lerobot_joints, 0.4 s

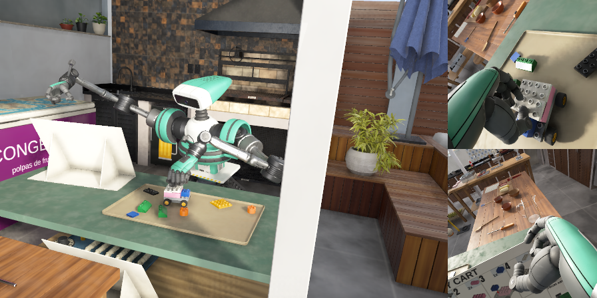R joints -16 108 55 68 136 -67 28, 580 -421 338, 20 80 -57, 97 -25 -1, 22, tips 16 21 106, 17 73 107, 6 44 74, -10 40 66, -22 39 59. L joints 72 64 -43 125 66 -83 37, 510 197 68, 0 -1 -100, -96 26 -1, 3, tips 18 -34 106, 18 -60 108, 6 -43 74, -10 -40 66, -22 -39 59. Torso joints 152. Base. Camera 1514 989 568, -83 -49 -25, -52 85 7
{"right_j1.pos": -16.1, "right_j2.pos": 108.0, "right_j3.pos": 54.8, "right_j4.pos": 68.3, "right_j5.pos": 136.0, "right_j6.pos": -66.9, "right_j7.pos": 28.5, "right_grip.pos": 23, "right_thumb_x.pos": 16.4, "right_thumb_y.pos": 21.1, "right_thumb_z.pos": 106.3, "right_index_x.pos": 16.7, "right_index_y.pos": 73.2, "right_index_z.pos": 107.2, "right_middle_x.pos": 6.4, "right_middle_y.pos": 43.5, "right_middle_z.pos": 74.2, "right_ring_x.pos": -9.9, "right_ring_y.pos": 40.4, "right_ring_z.pos": 65.9, "right_little_x.pos": -21.7, "right_little_y.pos": 39.1, "right_little_z.pos": 59.5, "left_j1.pos": 72.3, "left_j2.pos": 63.9, "left_j3.pos": -42.8, "left_j4.pos": 125.4, "left_j5.pos": 65.8, "left_j6.pos": -82.6, "left_j7.pos": 37.3, "left_grip.pos": 3, "left_thumb_x.pos": 17.7, "left_thumb_y.pos": -33.8, "left_thumb_z.pos": 106.5, "left_index_x.pos": 18.2, "left_index_y.pos": -60.3, "left_index_z.pos": 107.6, "left_middle_x.pos": 6.2, "left_middle_y.pos": -43.5, "left_middle_z.pos": 74.0, "left_ring_x.pos": -9.9, "left_ring_y.pos": -40.5, "left_ring_z.pos": 65.7, "left_little_x.pos": -21.6, "left_little_y.pos": -39.0, "left_little_z.pos": 59.4, "t1.pos": 151.6, "forward.pos": 0.0, "left.pos": 0.0, "turn_left.pos": 0.0}

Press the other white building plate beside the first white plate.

{"right_j1.pos": -16.1, "right_j2.pos": 108.1, "right_j3.pos": 54.8, "right_j4.pos": 68.2, "right_j5.pos": 136.1, "right_j6.pos": -66.9, "right_j7.pos": 28.4, "right_grip.pos": 24, "right_thumb_x.pos": 16.4, "right_thumb_y.pos": 20.9, "right_thumb_z.pos": 106.3, "right_index_x.pos": 16.8, "right_index_y.pos": 73.3, "right_index_z.pos": 107.2, "right_middle_x.pos": 6.4, "right_middle_y.pos": 43.5, "right_middle_z.pos": 74.3, "right_ring_x.pos": -9.9, "right_ring_y.pos": 40.4, "right_ring_z.pos": 66.0, "right_little_x.pos": -21.5, "right_little_y.pos": 39.1, "right_little_z.pos": 58.9, "left_j1.pos": 71.3, "left_j2.pos": 64.2, "left_j3.pos": -43.0, "left_j4.pos": 125.7, "left_j5.pos": 65.0, "left_j6.pos": -81.7, "left_j7.pos": 37.4, "left_grip.pos": 3, "left_thumb_x.pos": 17.7, "left_thumb_y.pos": -33.5, "left_thumb_z.pos": 106.6, "left_index_x.pos": 18.1, "left_index_y.pos": -60.5, "left_index_z.pos": 107.7, "left_middle_x.pos": 6.1, "left_middle_y.pos": -43.5, "left_middle_z.pos": 74.1, "left_ring_x.pos": -9.9, "left_ring_y.pos": -40.5, "left_ring_z.pos": 65.8, "left_little_x.pos": -21.4, "left_little_y.pos": -39.0, "left_little_z.pos": 59.5, "t1.pos": 151.6, "forward.pos": 0.0, "left.pos": -0.1, "turn_left.pos": 0.0}
